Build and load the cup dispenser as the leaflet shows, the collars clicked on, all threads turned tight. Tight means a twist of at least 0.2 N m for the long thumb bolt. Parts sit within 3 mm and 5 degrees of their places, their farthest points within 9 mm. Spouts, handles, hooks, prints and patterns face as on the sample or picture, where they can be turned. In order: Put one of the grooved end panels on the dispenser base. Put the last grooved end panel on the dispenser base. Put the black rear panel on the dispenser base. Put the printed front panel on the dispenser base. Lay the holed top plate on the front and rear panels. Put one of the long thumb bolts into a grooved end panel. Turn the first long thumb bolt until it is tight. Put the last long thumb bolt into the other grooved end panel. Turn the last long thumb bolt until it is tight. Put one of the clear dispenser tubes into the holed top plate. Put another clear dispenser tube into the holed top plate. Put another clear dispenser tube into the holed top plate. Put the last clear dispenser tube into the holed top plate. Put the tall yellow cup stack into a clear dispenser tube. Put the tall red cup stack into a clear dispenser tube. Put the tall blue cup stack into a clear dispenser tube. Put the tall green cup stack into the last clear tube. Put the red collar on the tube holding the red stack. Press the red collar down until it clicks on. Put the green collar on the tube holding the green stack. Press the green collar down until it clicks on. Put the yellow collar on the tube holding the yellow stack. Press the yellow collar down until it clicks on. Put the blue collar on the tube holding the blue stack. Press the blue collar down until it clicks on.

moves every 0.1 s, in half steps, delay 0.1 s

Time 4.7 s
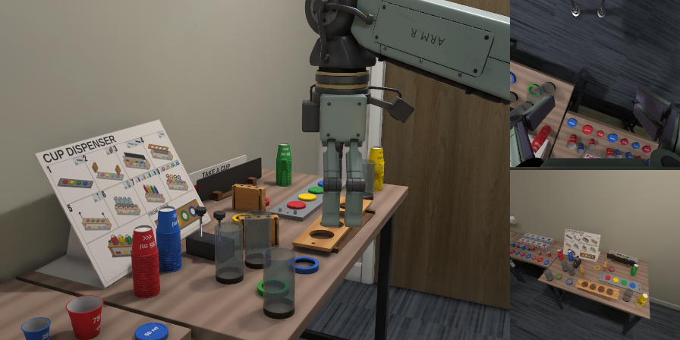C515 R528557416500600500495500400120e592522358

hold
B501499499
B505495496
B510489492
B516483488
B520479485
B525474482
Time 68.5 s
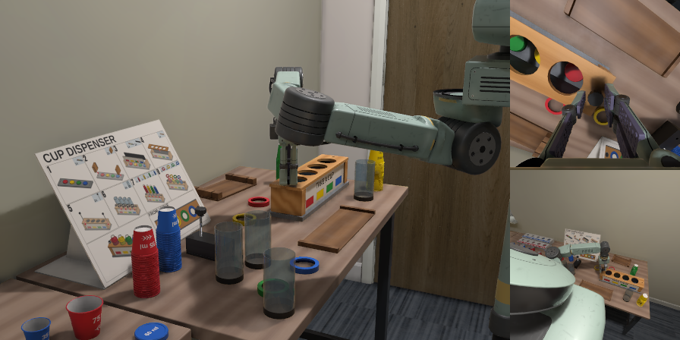C515 R519597593500600500525500403031e524541503

R500498500500376500500
R497498500500380500500
R497500500500378500500
R498500501500378500500e504488499
R500500500500376500500e502496499
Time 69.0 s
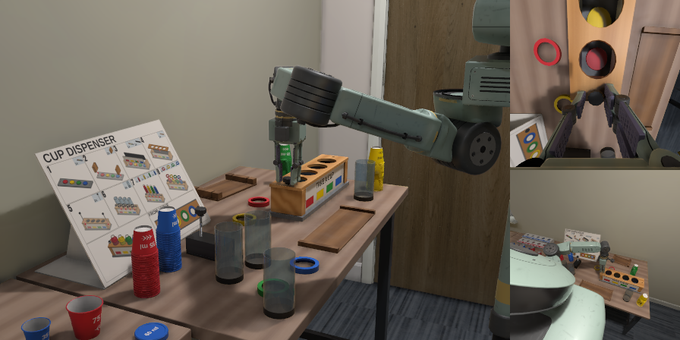C515 R519597593500600500598500482031e526533503

R500500500500378500500e499502498
R499500498500378500500e499504498
R500500500500378500500e502496499
R499500498500376500500e500504500
R500498497498376501500e502496499
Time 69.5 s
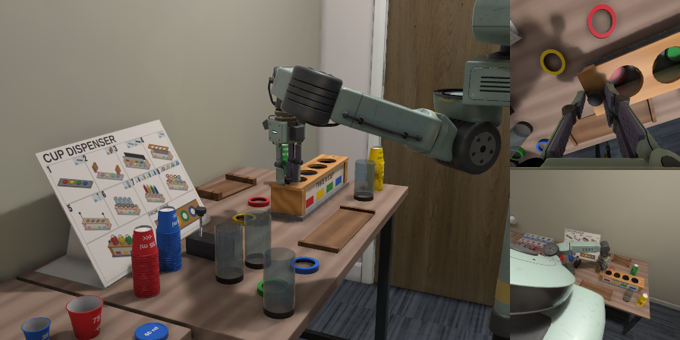C515 R519597593500600500559500581031e526533503

R500500497500380500500e499506498
R500500500500376500500e500500500
R500500500500376500500e503494500
R500500500500378500500e500500500
R502500499500378500500
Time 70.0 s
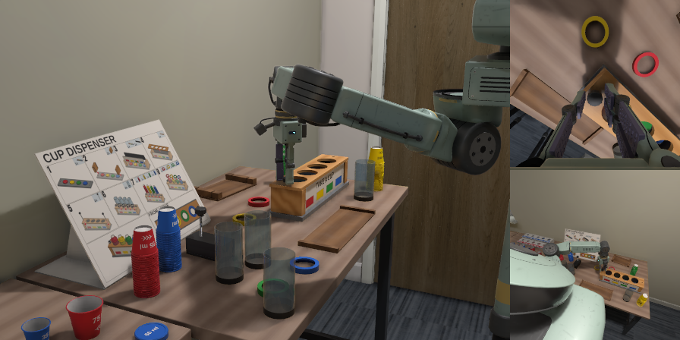C515 R519597592500600500453500588031e526533502

R502500499500378500500e510472503
R502500499500386500482
R500500500500426500500
R500500500
hold
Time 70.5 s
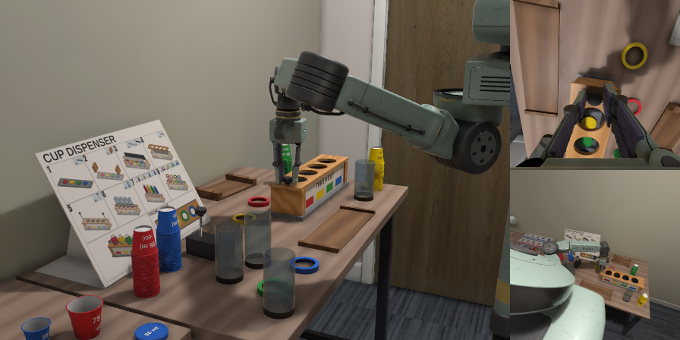C515 R519597592500600500405500530024e529527503

hold
hold
R500498500500500500500
hold
R500498500500508500500
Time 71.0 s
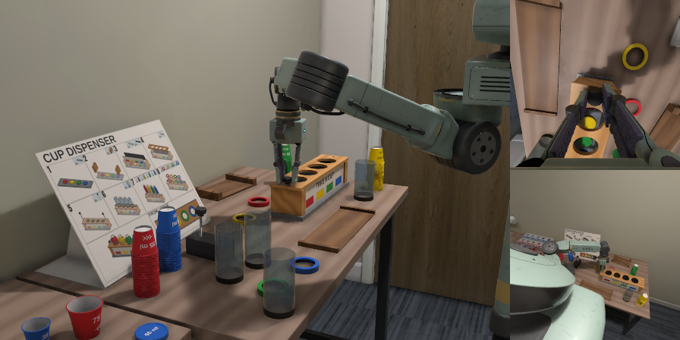C515 R519597592500600500405500531023e529527503

R498498501500550500500
R498500501500596500500
R498500501500618500500
R498500501500620500500e484544499
R498500501500622500500
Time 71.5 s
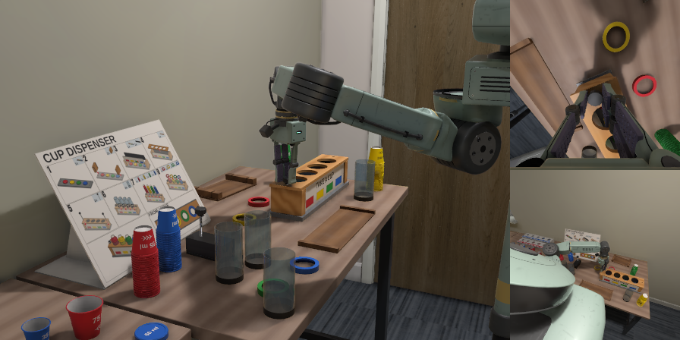C515 R519597592500600500455500589023e526534502

R498500501500624500500
R498500501500624500500
R500500503500624500500
R501500502500622500500e491536504
R500500500500620500500
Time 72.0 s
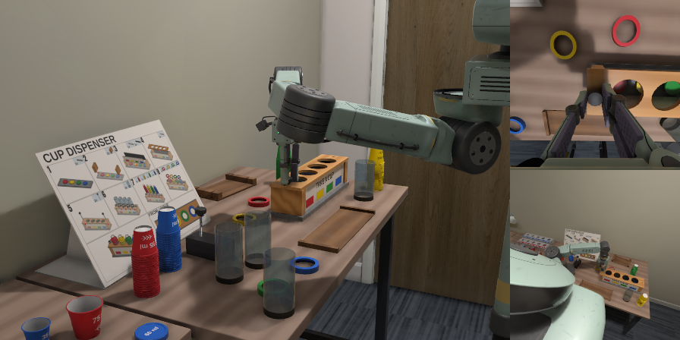C515 R519597593500600500561500579023e523544503

R500500500500624500500
R500500500500624500500
R500500500500622500500
R500500500500622500500e498508504
R500500500500622500500e501492502
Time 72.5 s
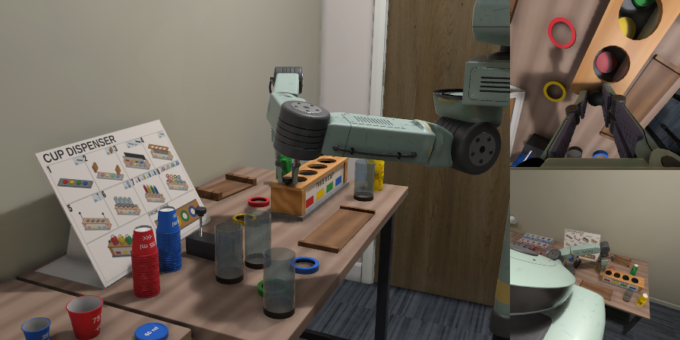C515 R519597593500600500598500479023e522550504

R500500500500624500500
R500500500500622500500
R500500500500622500500e502492499
R500500500500620500500
R499500498500624500500
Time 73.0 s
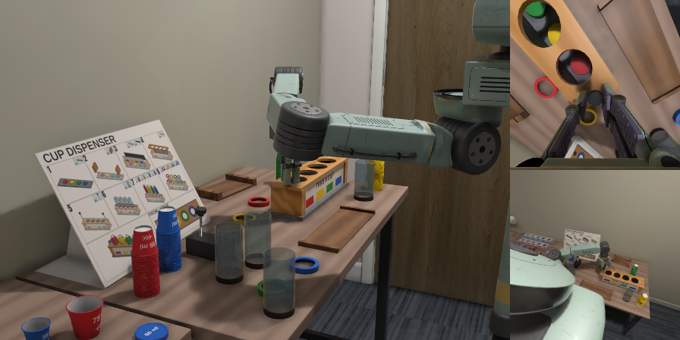C515 R520597593500600500523500403023e522550503

R499500498500622500500e500500500
R499500498500624500500e503482498
R499500498500624500500
R497500500500622500500
R498500501500622500500
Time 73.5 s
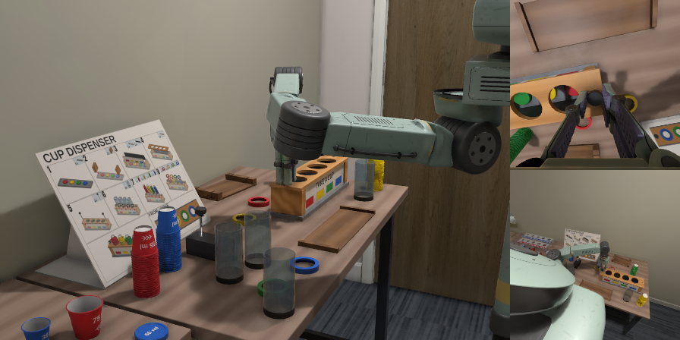C515 R520597592501600500423500436023e522551503

R498500501501616502500
R498500501503572500500
R498500501500528500500
hold
hold
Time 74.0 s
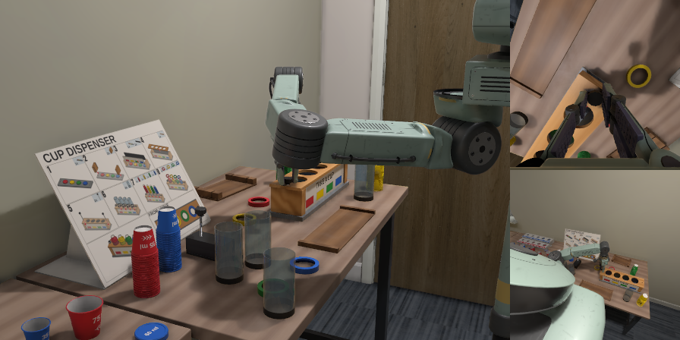C515 R519597592500600499401500487023e521554504

R500500500502498499510
R500500500502498499507
hold
hold
R500500500500492500500
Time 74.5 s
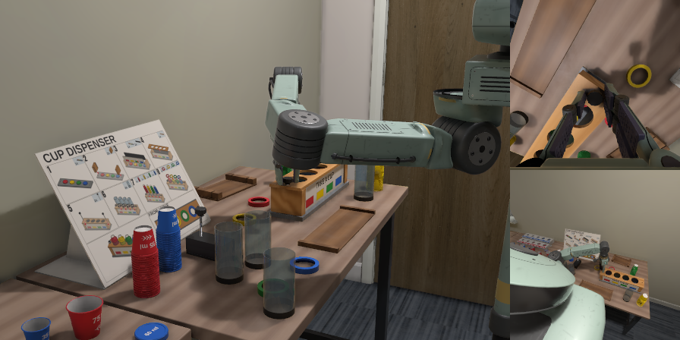C515 R519597592501600500401501487030e521554504

R500500500498450501500
R501500502498404501500
R501500502500382500500
R501500502500380500500
R500500500500378500500
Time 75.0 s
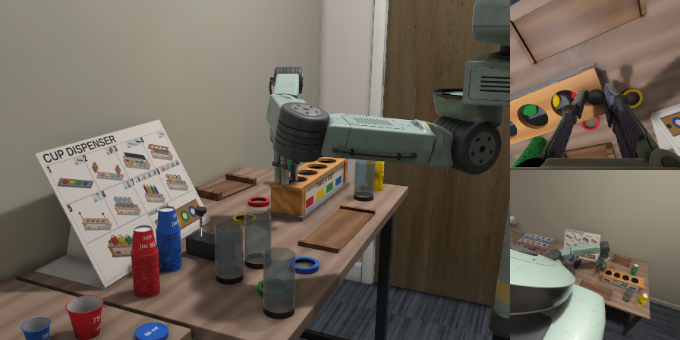C515 R520597592500600500441500419030e522549503

R500500503500378500500
R498498501500378500500
R500500500500378500500
R500500500500378500500
R498500501500376500500
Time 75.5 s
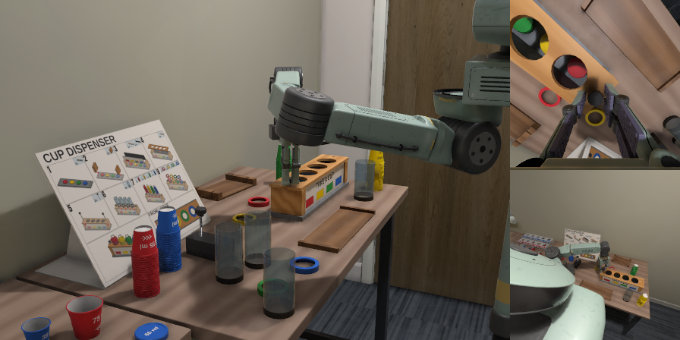C515 R520597593500600500546500411030e524541503

R498500501500376500500
R497500500500376500500
R499500498500380500500
R499498498500376500500e507482500
R500498500500378500500e503494500
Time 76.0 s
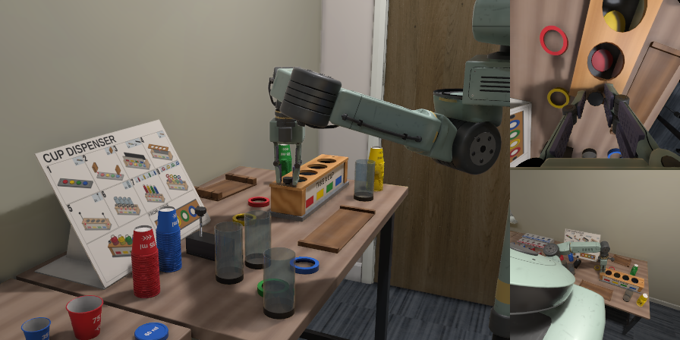C515 R519597593500600500600500504030e526533503

R500500500500378500500e500500500
R499500498500378500500e499504498
R499500498500376500500
R500500500500378500500e500500500
R502500499498378501500e498502501
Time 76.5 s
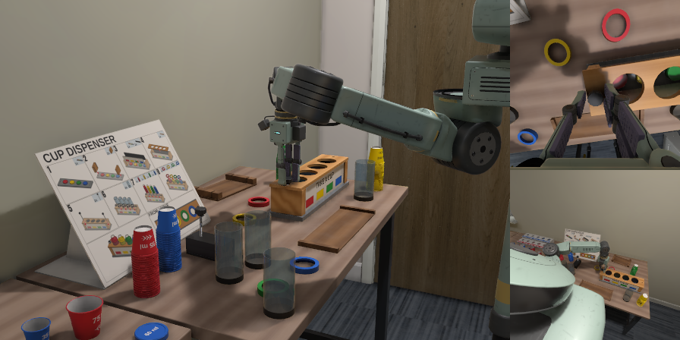C515 R519597593500600500540500592030e526533502

R502502499500378500500e500502500
R500500500500376500500e500502500
R502500499499378498500e502496499
R502500499499376498500e498504501
R500500500500378500500
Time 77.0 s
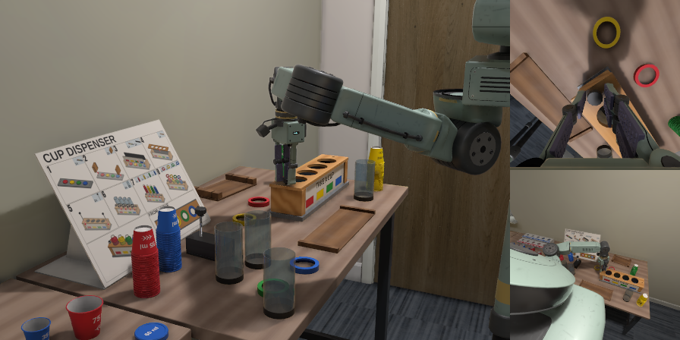C515 R519597592501600500435500576030e526533502

R500500500500384500483e507480500
R502500499500426500500
R500500500500472500500
hold
hold
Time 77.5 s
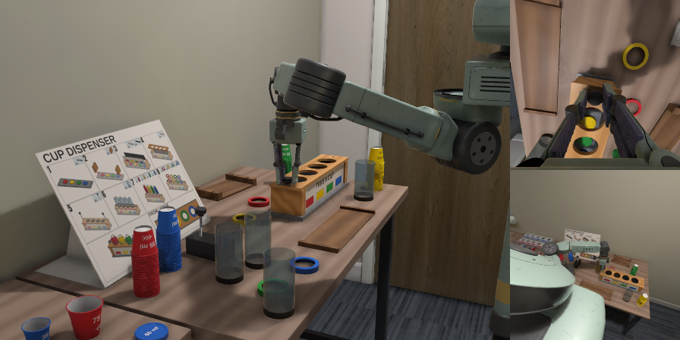C515 R519597592500600500405500530024e527530502

hold
hold
hold
R500500500500510500500
R499500498500550500500
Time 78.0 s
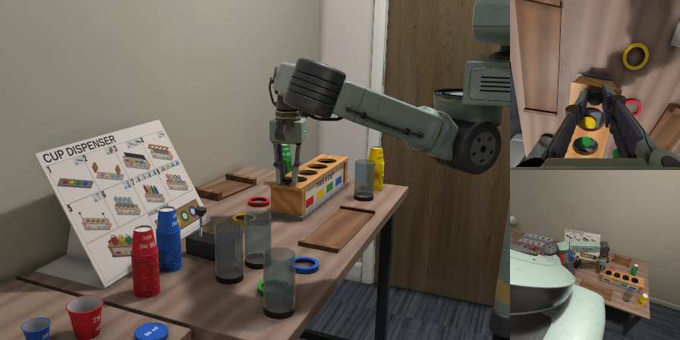C515 R519597592500600500406500533023e527530502

R497500500500594500500
R497500500500618500500
R498500501500622500500e486544501
R498500501500622500500
R498500501500624500500
